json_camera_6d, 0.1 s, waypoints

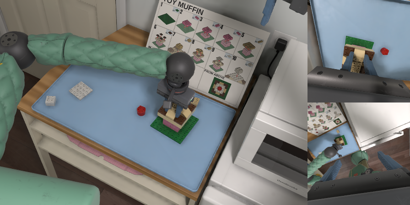R 290 -150 759, -5 61 79, 79 52 -34, 110. L 64 26 1196, -5 61 79, -82 -48 31, 31. Camera 1079, 5 -60 -79
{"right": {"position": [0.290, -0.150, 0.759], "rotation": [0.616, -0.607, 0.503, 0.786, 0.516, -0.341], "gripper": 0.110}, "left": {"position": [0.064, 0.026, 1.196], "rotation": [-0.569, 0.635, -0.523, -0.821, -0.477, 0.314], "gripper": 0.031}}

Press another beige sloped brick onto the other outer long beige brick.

{"right": {"position": [0.290, -0.149, 0.759], "rotation": [0.612, -0.608, 0.506, 0.789, 0.513, -0.338], "gripper": 0.110}, "left": {"position": [0.063, 0.029, 1.198], "rotation": [-0.561, 0.640, -0.525, -0.826, -0.471, 0.309], "gripper": 0.020}}
